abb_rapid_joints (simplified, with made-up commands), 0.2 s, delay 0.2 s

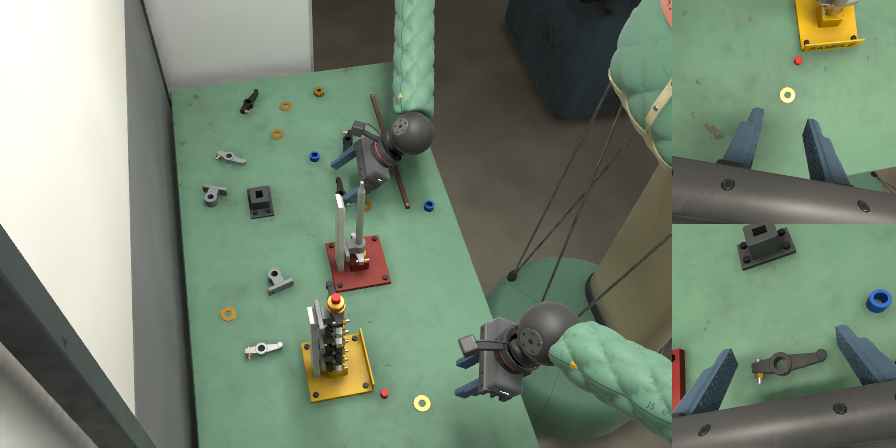R joints 49 49 -94 117 0 -73 -83, 659 -192 803, 72 -8 -69, -11 -99 0, 98. L joints 93 75 -127 133 43 -48 -125, 566 348 941, 40 -15 -90, -34 -94 1, 40. Torso joints 820. Base. Camera 856 728 1981, -12 -56 -82, -98 20 0
T_ROB_R: MoveAbsJ [49.1,49.0,-93.7,117.2,0.1,-72.6,-83.1], v10, fine, tool0;
T_ROB_R: g_MoveTo 97.5;
T_ROB_L: MoveAbsJ [93.0,75.3,-126.7,132.5,43.3,-48.0,-125.0], v10, fine, tool0;
T_ROB_L: g_MoveTo 39.9;
Set_torso [819.8];
Set_base [0.0,0.0,0.0];

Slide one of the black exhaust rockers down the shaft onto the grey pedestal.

T_ROB_R: MoveAbsJ [48.7,48.5,-93.5,116.9,0.3,-73.4,-82.6], v10, fine, tool0;
Set_base [0.0,-0.1,0.0];
